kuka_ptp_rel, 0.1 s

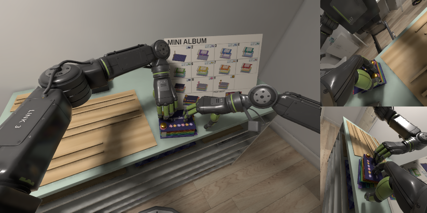R joints 77 56 -83 109 112 -43 -40, 439 -97 850, 7 26 -96, 18 95 27, 67, tips 15 6 124, 23 88 125, 6 88 125, -10 40 66, -21 39 59. L joints 90 12 -90 60 125 -105 -111, 459 41 865, -1 -2 -100, 96 29 -1, 14, tips 20 -32 124, 22 -59 124, 4 -63 125, -13 -58 122, -27 -60 109. Torso joints 301. Base. Head 6 46. Camera 99 8 1271, 70 7 -72, 10 -100 0

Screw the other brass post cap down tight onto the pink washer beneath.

R: PTP_REL {A1 0.02, A2 -0.03, A3 -0.02, A4 0.01, A5 -0.04, A6 0.01, A7 0.06}
R: GRIP(52.3)
L: PTP_REL {A1 -0.37, A2 2.16, A3 0.72, A4 2.51, A5 0.39, A6 3.24, A7 5.24}
L: GRIP(23.2)
L: SET_thumb({thumb_x -2.0, thumb_y 3.9, thumb_z 0.0})
L: SET_index({index_x 0.3, index_y -4.1, index_z 0.0})
L: SET_middle({middle_x 0.1, middle_y -1.7, middle_z 0.0})
L: SET_ring({ring_x 0.0, ring_y -5.4, ring_z 0.0})
L: SET_little({little_x 0.0, little_y -6.4, little_z 0.0})
